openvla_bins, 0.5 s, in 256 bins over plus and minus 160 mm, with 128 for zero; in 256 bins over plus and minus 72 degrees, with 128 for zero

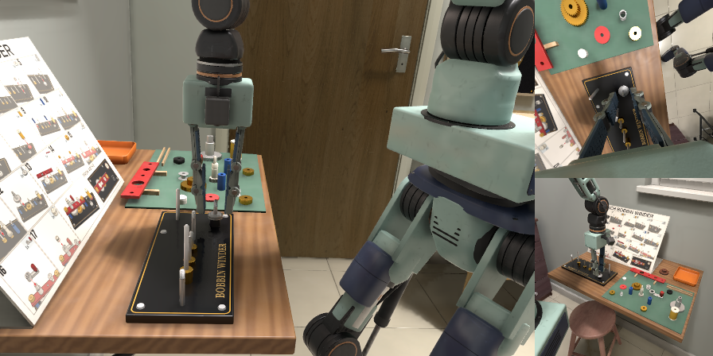R -80 31 685, -7 93 35, 99 4 9, 29. Base. Camera 1137, 7 -93 -35

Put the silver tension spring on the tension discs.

138 87 160 128 124 126 54 128 128 128
